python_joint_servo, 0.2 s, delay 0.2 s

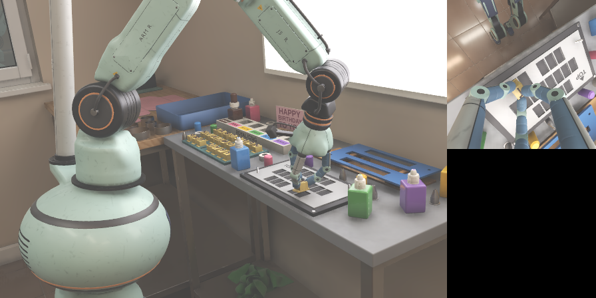R joints 41 28 109 23 55 -86, 325 -224 50, -5 34 -94, 89 45 12, 16, tips 0 -20 146, 7 4 142, -17 10 146. Torso joints 259. Base. Camera -303 -1029 471, 45 84 -31, 86 -50 -9
arm.servo_j([0.714, 0.486, 1.900, 0.404, 0.959, -1.495])
arm.gripper.move(0.016)
arm.move_thumb(0.000, -0.020, 0.146)
arm.move_index(0.007, 0.004, 0.142)
arm.move_middle(-0.017, 0.010, 0.146)
torso.move(0.259)
base.move(0.000, 0.000, 0.000)

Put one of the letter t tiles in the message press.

arm.servo_j([0.710, 0.494, 1.911, 0.410, 0.925, -1.485])
arm.gripper.move(0.001)
arm.move_thumb(0.000, -0.012, 0.143)
arm.move_index(0.006, 0.004, 0.142)
arm.move_middle(-0.009, -0.001, 0.141)
